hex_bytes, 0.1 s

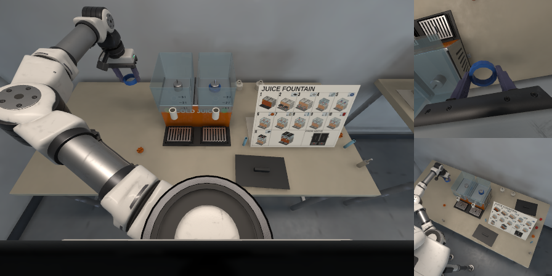R -320 450 572, -1 99 10, -100 -1 -2, 55. Base. Head 0 58. Camera 727, 0 85 53, 100 0 0

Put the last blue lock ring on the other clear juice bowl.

7C276C7137FC7FE75C971800800800800800
